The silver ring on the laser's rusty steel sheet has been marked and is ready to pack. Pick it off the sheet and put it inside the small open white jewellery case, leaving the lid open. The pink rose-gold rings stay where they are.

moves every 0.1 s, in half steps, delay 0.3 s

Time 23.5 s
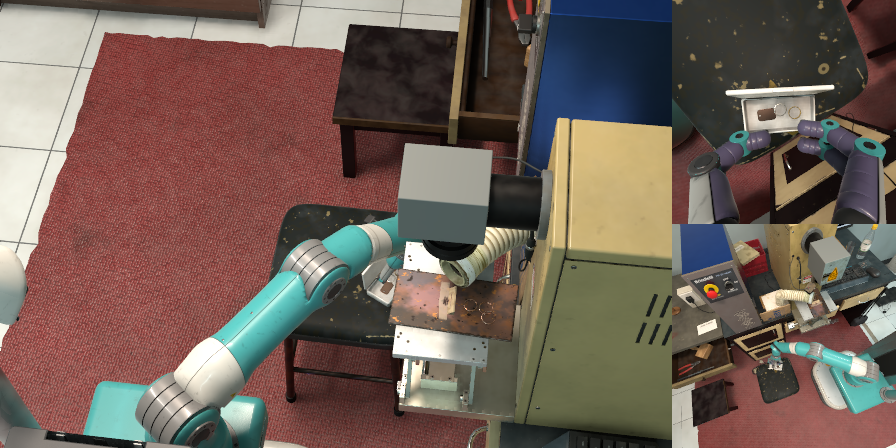C558 R504961524483595528560488579023t500481608i510518609m490518609e471878469

hold
R500502500
hold
hold
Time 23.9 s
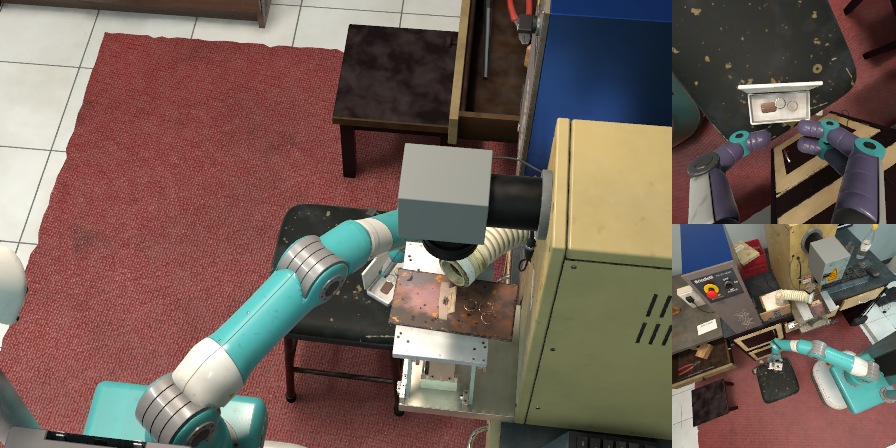C558 R504955522483595528560488579023t500481608i510518609m490518609e471873467

hold
hold
hold
hold
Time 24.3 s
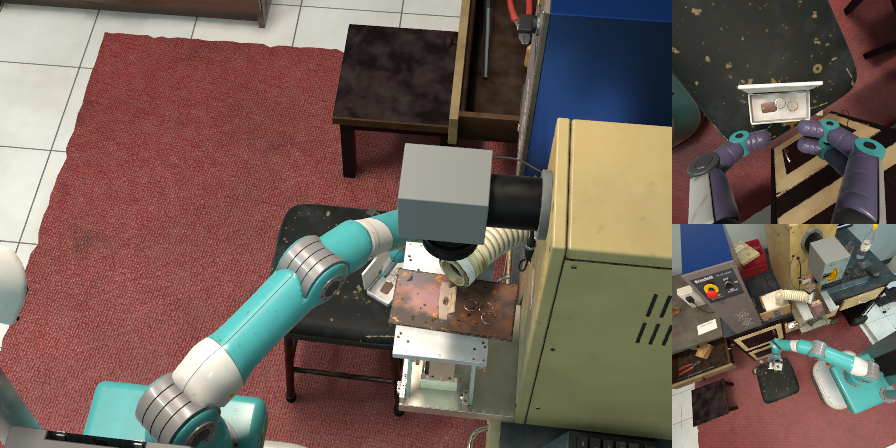C558 R504955522483595527560488579023t500481608i510518609m490518609e471873467

hold
hold
hold
hold
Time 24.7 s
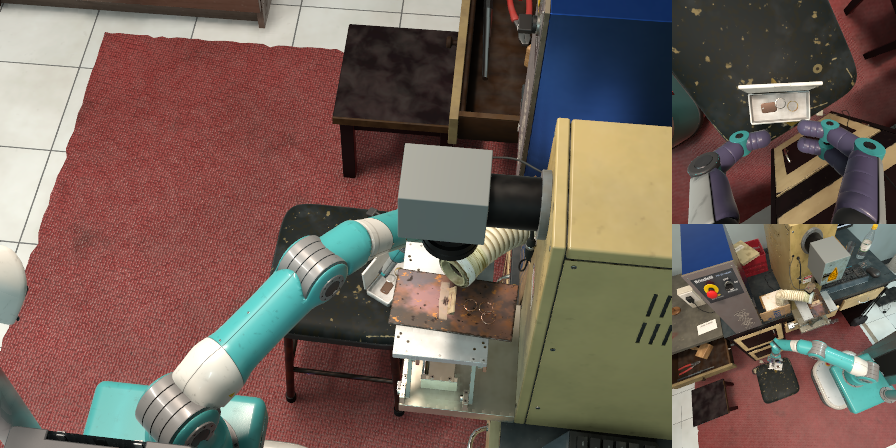C558 R504955522483595527560488579023t500481608i510518609m490518609e471873467

done
